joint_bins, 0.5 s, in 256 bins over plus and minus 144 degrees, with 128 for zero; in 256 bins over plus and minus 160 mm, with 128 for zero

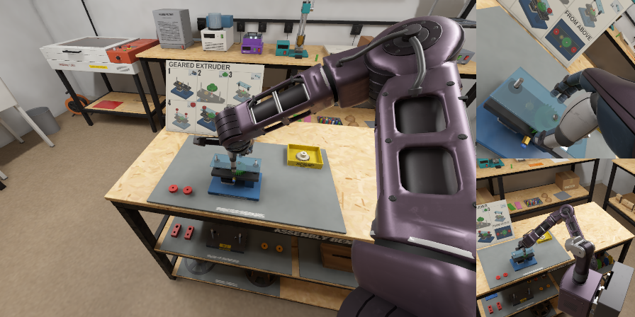R joints 129 38 -138 117 70 -68 112, 504 -194 115, 0 0 -100, 83 -55 0, 53, tips 13 5 105, 20 71 105, 5 70 105, -8 35 49, -18 34 45. Torso joints 603. Base. Head -24 42. Camera 128 -36 492, 68 -30 -67, -40 -92 0

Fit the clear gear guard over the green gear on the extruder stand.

128 128 128 128 128 128 128 226 129 117 128 128 138 128 128 141 129 128 127 130 128 127 130 128 128 128 128 128 128
